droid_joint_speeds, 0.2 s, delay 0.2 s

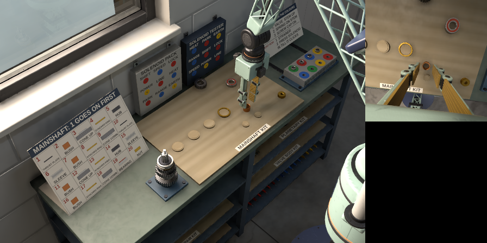R joints 5 42 124 2 15 -7, 657 -47 77, 0 1 -100, -1 -100 -1, 47. Torso joints 153. Camera -238 1136 1531, 50 -45 -74, -68 -73 -2

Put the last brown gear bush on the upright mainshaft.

[0.01, 0.00, -0.01, 0.00, 0.00, -0.01, 0.73, 0.000]
